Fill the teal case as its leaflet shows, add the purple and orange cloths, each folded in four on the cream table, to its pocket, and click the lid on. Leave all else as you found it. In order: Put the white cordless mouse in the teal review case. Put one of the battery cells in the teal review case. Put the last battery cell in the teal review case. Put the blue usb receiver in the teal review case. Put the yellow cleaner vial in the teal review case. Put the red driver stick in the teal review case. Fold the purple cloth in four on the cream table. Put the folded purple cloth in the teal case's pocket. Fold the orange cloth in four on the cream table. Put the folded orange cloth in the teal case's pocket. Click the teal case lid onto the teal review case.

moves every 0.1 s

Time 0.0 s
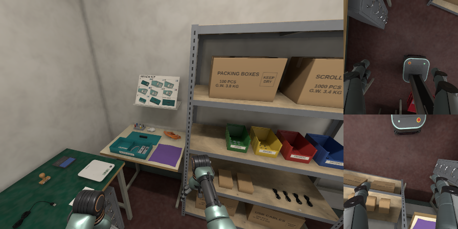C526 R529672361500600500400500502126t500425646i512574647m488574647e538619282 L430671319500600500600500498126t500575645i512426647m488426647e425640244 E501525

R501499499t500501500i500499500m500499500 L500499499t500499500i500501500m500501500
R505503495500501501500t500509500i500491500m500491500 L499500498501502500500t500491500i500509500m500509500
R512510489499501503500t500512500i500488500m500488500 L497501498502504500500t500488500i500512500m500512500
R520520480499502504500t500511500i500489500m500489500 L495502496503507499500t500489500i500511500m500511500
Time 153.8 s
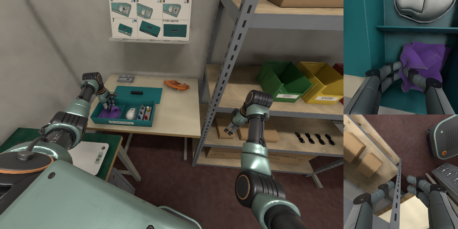C550 R574649350491599512431502427026t500478645i512521647m488521646e558609268 L398661402502599515492515401000t500511644i512495646m488496646e409596314 E522550

Lt500490496i500508496m500507496
Lt500500499i500497499m500496499
Lt500509501i500487500m500485500
Lt500511502i500485501m500483501
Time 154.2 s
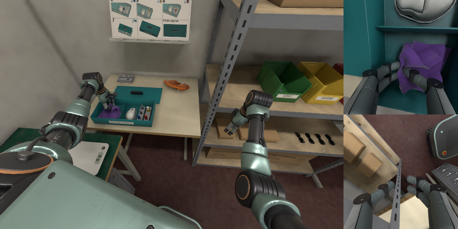C550 R574649349491599512431502427026t500478645i512521647m488521646e558609268 L398661402502599515492515401004t500513644i512491646m488492645e409596315 E522550

Lt500510502i500486501
Li500493501
Lt500502500i500498500m500498500
hold
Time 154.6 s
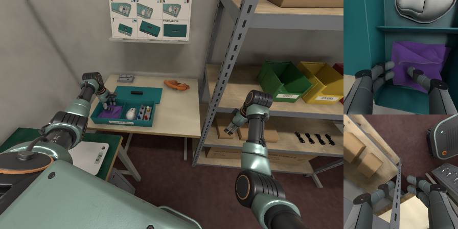C550 R574649349491599512431502427026t500478645i512521647m488521646e558609268 L398661402502599515492515401026t500522646i512479647m488479646e409596315 E522550

hold
hold
L501496501503500500500
L501492504507500500500
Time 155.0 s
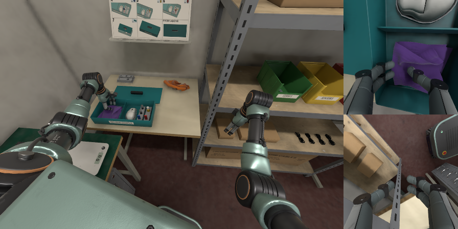C550 R574649349491599512431502427026t500478645i512521647m488521646e558609268 L399660403502598517492518402026t500522646i512479647m488479646e409596314 E522550

L501486507510500499500
L501482508510500499500
L503477508507500499500
L506473508504500500500
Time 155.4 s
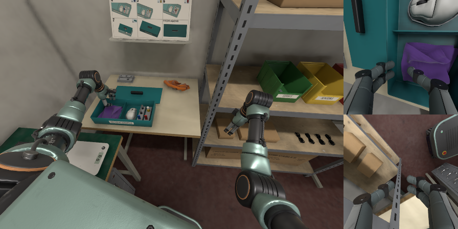C550 R575649350491599512431502427026t500478645i512521647m488521646e558609268 L400653407503596529493529405026t500522646i512479647m488479646e405597310 E522550

L514472504502500500500
L524475497
L527480493
L525484492
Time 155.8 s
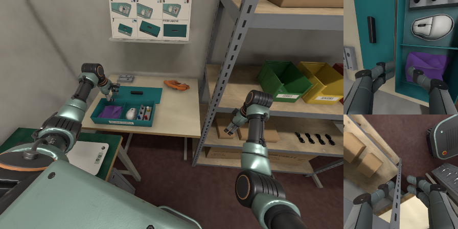C550 R574649349491599512431502427026t500478645i512521647m488521646e558609268 L407644407503595530493530405026t500522646i512479647m488479646e404597310 E522550

L516490495
L508494497
hold
hold
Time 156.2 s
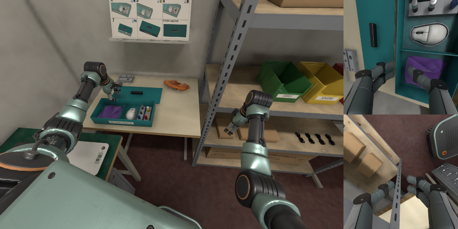C550 R574649349491599512431502427026t500478645i512521647m488521646e558609268 L411642406503595530493530405026t500522646i512479647m488479646e405598309 E522550

L497500495499507501500t500498500i500502500m500501500
L494501491498515503500t500490500i500510500m500509500
L490503487497523505500t500497499i500502499m500502499
L488504485496528506500t500492497i500506498m500506498
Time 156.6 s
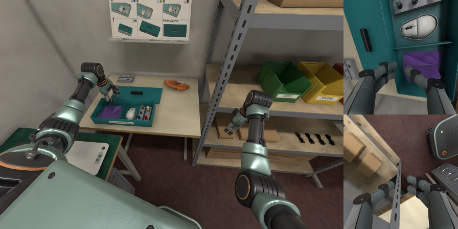C550 R574649350491599512431502427026t500478645i512521647m488521646e558609268 L408643402505597526469526409016t500517645i512484646m488484646e403597308 E522550

L486504483496531507500t500495500i500505500m500504500
L486504483496532507500t500497501i500503501m500502501
L487504483495531507500t500498501i500503501m500502501
L488504483495531506500t500499500i500501500m500500501
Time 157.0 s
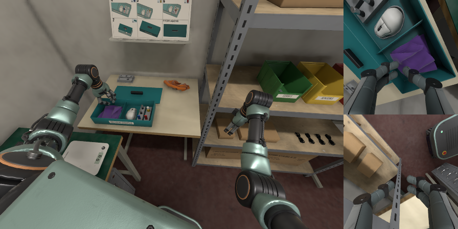C550 R574649350491599512431502427026t500478645i512521647m488521646e558609268 L403646396505598517430515430008t500512645i512488647m488487646e399596307 E522550

L489506483495532506500t500493497i500506498m500505498
L490509485496533505500t500500501i500501500m500503500
L491512487496532504500t500497499i500503499m500503499
L493514488495532503500t500503502i500498501m500500501
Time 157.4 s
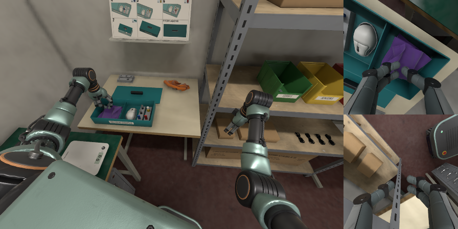C550 R575649350491599512431502427026t500478645i512521647m488521646e558609268 L398650390504600509405507468002t500509645i512491646m488490646e397596305 E522550

L494516488495532502500t500502501
L495517489496531502500
L496521490496526502500
L497525492497520501500
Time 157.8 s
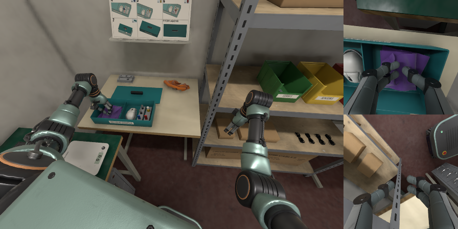C550 R575649350491599512431503427026t500478645i512521647m488521646e558609268 L396659386504600500400504508005t500511646i512489647m488489647e399597306 E522550

L499523495499512501500
L500516497
L500508498500501500500
hold
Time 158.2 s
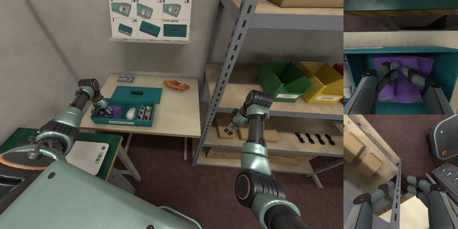C550 R575649350491599512431502427026t500478645i512521647m488521646e558609268 L396666386504600499401504515005t500511646i512489647m488489647e402599307 E522550

hold
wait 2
Lt500508500i500492500m500492500
Lt500517500i500483500m500484500
Lt500524500i500477500m500476500
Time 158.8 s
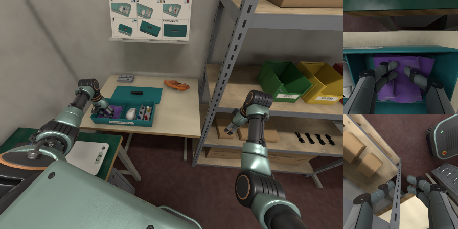C550 R574649350491599512431502427026t500478645i512521647m488521646e558609268 L396666386504600499401504515019t500519646i512483647m488483647e402599307 E522550

Lt500524500i500475500m500475500
Li500483500
hold
hold
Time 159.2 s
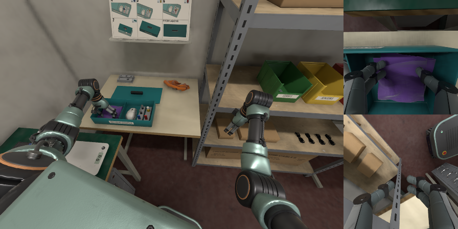C550 R574649350491599512431502427026t500478645i512521647m488521646e558609268 L396666386504600499401504515065t500541646i512460647m488459647e402599307 E522550

hold
hold
hold
hold
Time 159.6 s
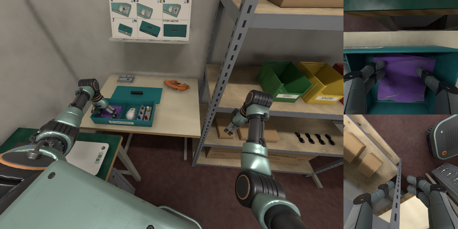C550 R574649350491599512431502427026t500478645i512521647m488521646e558609268 L396666386504600499401504515067t500542646i512459647m488458647e402599307 E522550

hold
hold
L500498497
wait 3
L501499498
hold
hold
L500498498
hold
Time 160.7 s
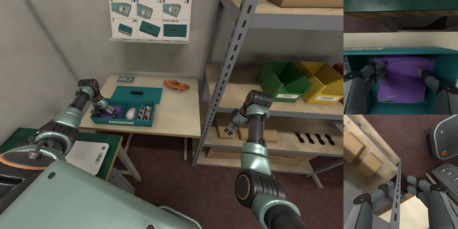C550 R574649350491599512431502427026t500478645i512521647m488521646e558609268 L396666385504600499401504515067t500542646i512459647m488458647e402599306 E522550

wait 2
L501498498
hold
L500499497
hold
L500493499
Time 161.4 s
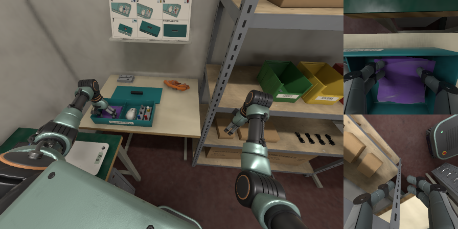C550 R574649350491599512431502427026t500478645i512521647m488521646e558609268 L396666385504600499401504515067t500542646i512459647m488458647e401599306 E522550

L501483501
L502475503
L504470502502500501500
L509467503505500501500
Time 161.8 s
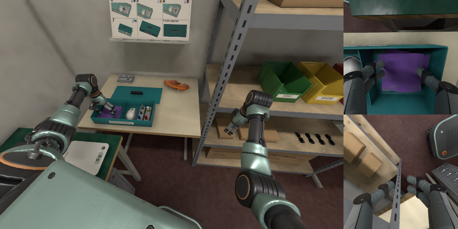C550 R574649350491599512431502427026t500478645i512521647m488521646e558609268 L396657386503600501401503515067t500542646i512459647m488458647e399597306 E522550

L515464505508500501500
L518464507509499501500
L516470506508499501500
L511481503505500500500
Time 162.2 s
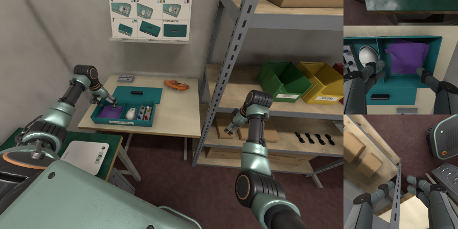C550 R575649350491599512431502427026t500478645i512521647m488521646e558609268 L402645389501599511401500514067t500542646i512459647m488458647e395595303 E522550

L505491501
hold
hold
hold
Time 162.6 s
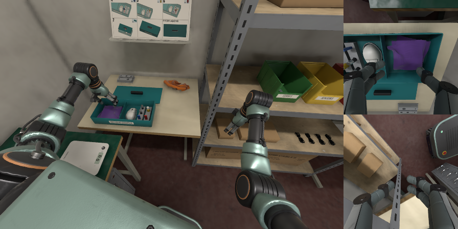C550 R575649350491599512431502427026t500478645i512521647m488521646e558609268 L404642390502599514401500515067t500542646i512459647m488458647e394595303 E522550

L508500496499500497500t500509500i500491500m500492500
L515502494497499493500t500514500i500486500m500486500
L522505492495499489500
L525506491494499487500
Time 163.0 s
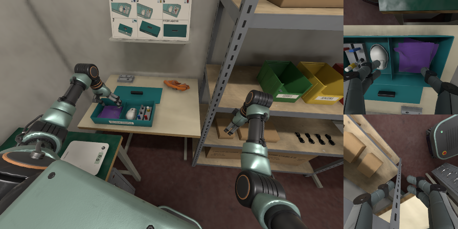C550 R574649350491599512431502427026t500478645i512521647m488521646e558609268 L409643388510599510401509514090t500554646i512447647m488447647e395596304 E522550

L527506491493499487500
L527505491493498487500
L527506491494498487500
L525509491494499487500
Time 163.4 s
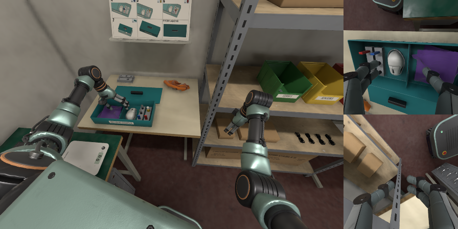C550 R574649350491599512431502427026t500478645i512521647m488521646e558609268 L421646385529596501405528509094t500556646i512445647m488445647e399598305 E522550

L518515493496499491500
L510521495498499495500
L504523497499500498500
L501521498
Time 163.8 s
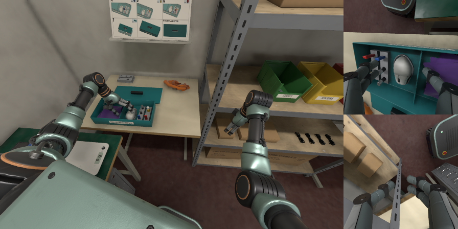C550 R574649350491599512431502427026t500478645i512521647m488521646e558609268 L426653383537593497407537507094t500556646i512445647m488445647e402601305 E522550

L501519499
L500516498
L501511499
L500506498
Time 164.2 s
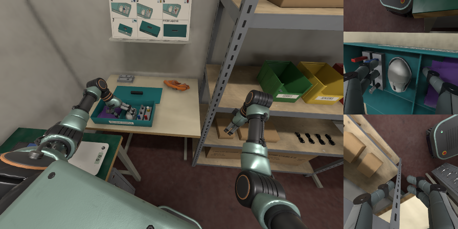C550 R574649350491599512431502427026t500478645i512521647m488521646e558609268 L426662383537593496408538507094t500556646i512445647m488445647e405603305 E522550

L500501498
L500501496t500501500
L498501493
L497501490
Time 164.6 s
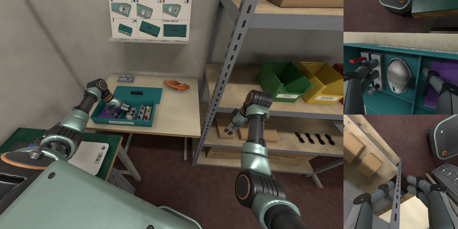C550 R574649350491599512431502427026t500478645i512521647m488521646e557609268 L425662382537593497407537508093t500555646i512445647m488445647e404603304 E522550

L496501488t500502500
L497501488
L497500490t500504499
L498500492
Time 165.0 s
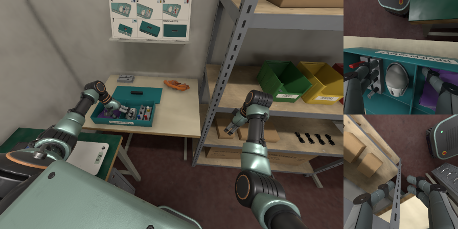C550 R574649350491599512431502427026t500478645i512521647m488521646e558609268 L424662379537593497407537508093t500555646i512445647m488445647e400603301 E522550

L499499494
L499496496t500503500
L500489498t500503500
L501480499
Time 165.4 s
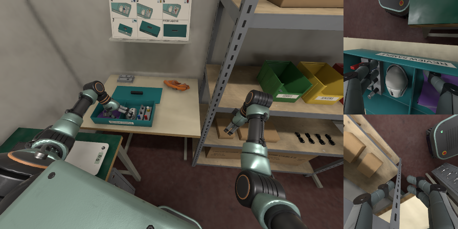C550 R574649350491599512431502427026t500478645i512521647m488521646e558609268 L424661378537593497407537508097t500559645i512445647m488445647e399602300 E522550

L505471502502499502500t500499500
L510467505504499506500t500498500
L515468509505498509500
L518470511506497511500
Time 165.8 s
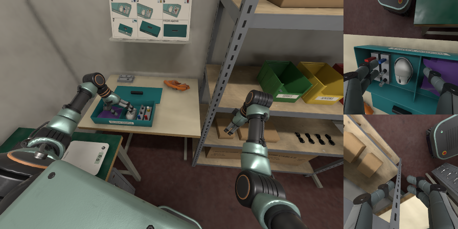C550 R575649350491599512431503427026t500478645i512521647m488521646e558609268 L427649380530595501405530508096t500558645i512445647m488445647e398601301 E522550

L517475511506498510500
L513481508505499507500
L507488504503499504500
hold
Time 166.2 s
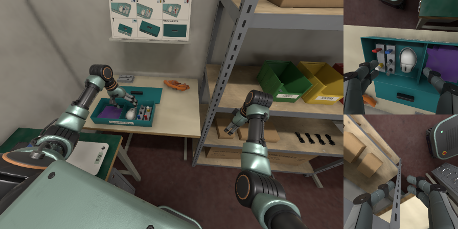C550 R574649350491599512431502427026t500478645i512521647m488521646e557609268 L432641384519598509402519507095t500557645i512445647m488445647e402602304 E522550

hold
hold
hold
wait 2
L501500498
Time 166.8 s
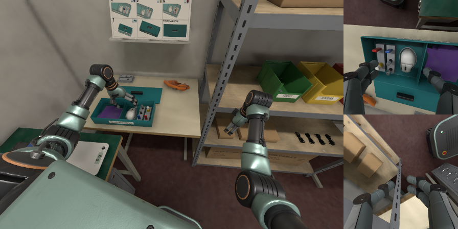C550 R574649350491599512431502427026t500478645i512521647m488521646e558609268 L432641384519598509402519507095t500557645i512445647m488445647e402602304 E522550

hold
hold
hold
R503508490500503501500 L508502497500496500500t500491501i500508500m500508500
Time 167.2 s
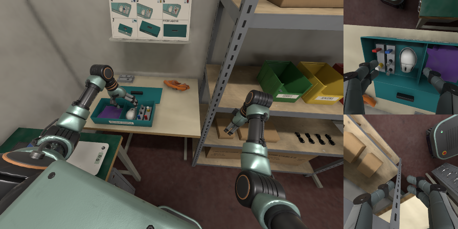C550 R574649350491599512431502427026t500478645i512521647m488521646e558609268 L432641384519598509402519507095t500557645i512445647m488445647e402602304 E522550

R506518479500505501500 L516505495500492501500t500488501i500511500m500512500
R510529468500508501500 L527508492501486501500t500489500i500511500m500512500
R512534462500510502500 L534509490502482501500t500493500i500512500m500512500
R511537457500511502500 L539509489502479500500i500512500m500512500
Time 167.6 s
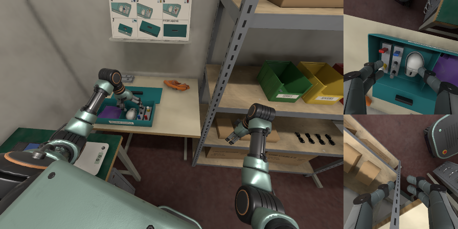C550 R578660339490599513424501435026t500478645i512521647m488521646e558618257 L442645382516598513402518489071t500545646i512457647m488458647e408608301 E522550

R510536455499511501500 L542506489502477499500t500496500i500512500m500512500
R507534453499511499500 L542503489503476498500t500494500i500512500m500512500
R506531452499510499500 L539500489503475497500t500490500i500512500m500512500
R504528450500510498500 L536499488504476496500t500488500i500513500m500512500
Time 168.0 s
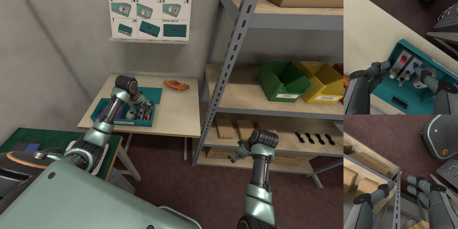C550 R581674320492599513415501447026t500478645i512521647m488521646e556628238 L458647378513597522412521457050t500539646i512472647m488472647e421618297 E522550

R503524449500510497500 L535499488504476496500t500488500i500506500m500505500
R501522445500510496500 L533499488504476495500t500487500i500505500m500505500
R499518445500509496500 L530499489504476494500t500498499i500502499m500502499
R496514443499508496500 L528500489504477494500t500494498i500507498m500508498
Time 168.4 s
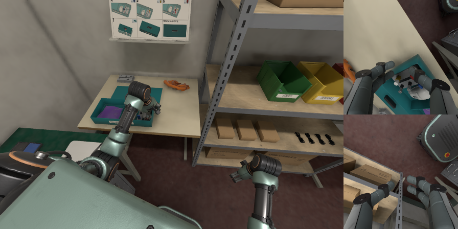C550 R581684298499599514409505460026t500478645i512521647m488521646e551632216 L472647374511594531433530432029t500525646i512479647m488479647e435624290 E522550

R494510443499508496500 L525499488504477493500t500498500i500501500m500501500
R493506443500508496500 L523499488504477493500t500491498i500504499m500504499
R492501443500507497500 L520499488503477493500t500487497i500507498m500506498
R491496442500506497500 L518499488503477492500t500501500i500499500m500499500
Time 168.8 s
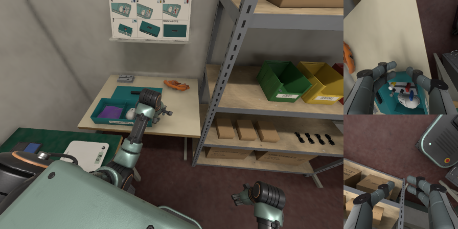C550 R579686275506599513405510470026t500478645i512521647m488521646e545630193 L482647370508592539462539416016t500518644i512484645m488484645e449628282 E522550

R490492444501506498500 L515498489504477492500t500498500i500502500m500502500
R487487444501506498500 L513499489503477492500t500505502i500495502m500496502
R487484448501505498500 L512498490503480493500
R489485458501504499500 L508499492502485494500m500497501
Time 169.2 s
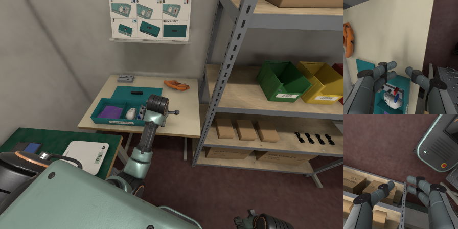C550 R574682253510598514403513478026t500478645i512521647m488521646e540620170 L487647366505589545495545411020t500519645i512482646m488483646e459629273 E522550

R492488470500503499500 L505499495502491496500
R496493485 L501499497501495499500
R498497495 L500499499
R500499499500500500500 L500499500500500500500
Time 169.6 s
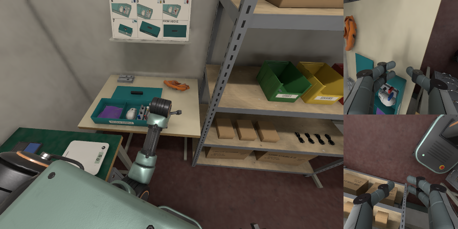C550 R572679245511598514403514481026t500478645i512521647m488521646e539614162 L488646365503588547504547412022t500520645i512481647m488481646e463629270 E522550

hold
hold
R499500500
hold
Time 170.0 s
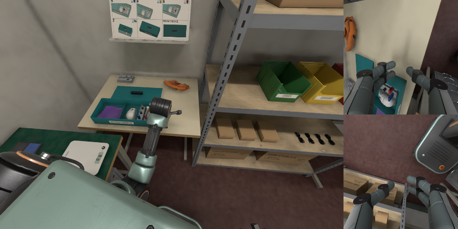C550 R572679245511598514403514481026t500478645i512521647m488521646e539613162 L489646365504588547504547412022t500520645i512481647m488481646e463629270 E522550

L498500500
hold
L498499500
hold
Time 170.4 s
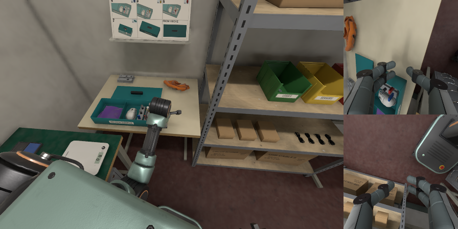C550 R572679245511598514403514481026t500478645i512521647m488521646e539614162 L488646365504588547504546412022t500520645i512481647m488481646e462629270 E522550

hold
hold
B502501500
B510503500
B521505499
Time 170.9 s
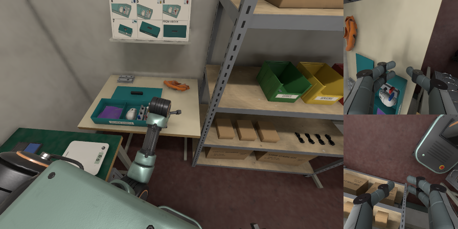C550 R572679245511598515403514481026t500478645i512521647m488521646e539614163 L488646366504588547504547412022t500520645i512481647m488481646e462629272 E522550

B533508499
B543511498
B552514498
B558516498
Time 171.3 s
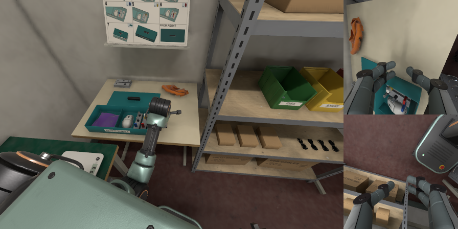C550 R572679245511598514403514481026t500478645i512521647m488521646e539614163 L488646366504588547504547412022t500520645i512481647m488481646e462629271 E522550

B563517498
B565517498
L500500500 B566517497
B566517497
